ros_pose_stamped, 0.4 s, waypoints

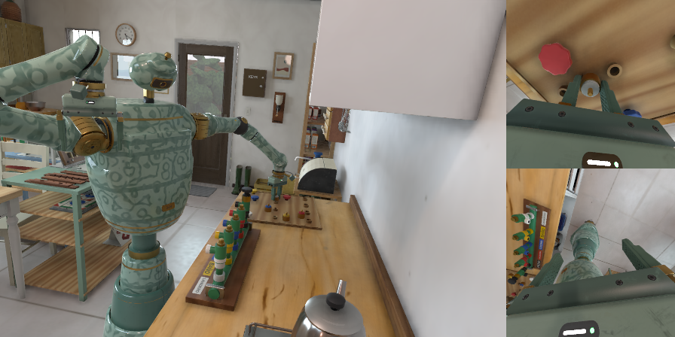R 252 -331 442, 0 0 -100, -50 -87 0, 110. L 209 705 27, 0 0 -100, -18 -98 0, 35. Base. Camera 999 -735 619, -53 80 -26, 82 57 8
right_pose: {position: {x: 0.2515, y: -0.3311, z: 0.4421}, orientation: {x: 0.967, y: -0.256, z: 0.000, w: 0.000}}
right_gripper: {position: 0.1100}
left_pose: {position: {x: 0.2092, y: 0.7046, z: 0.0267}, orientation: {x: -0.996, y: 0.092, z: 0.002, w: 0.000}}
left_gripper: {position: 0.0352}
base: {forward: 0.0000, left: 0.0000, turn_left: 0.000}

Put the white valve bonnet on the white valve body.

right_pose: {position: {x: 0.2516, y: -0.3311, z: 0.4421}, orientation: {x: 0.967, y: -0.256, z: 0.000, w: 0.000}}
left_pose: {position: {x: 0.2250, y: 0.6719, z: 0.0607}, orientation: {x: -0.997, y: 0.071, z: 0.002, w: 0.001}}
left_gripper: {position: 0.0002}
base: {forward: -0.0001, left: 0.0001, turn_left: 0.000}
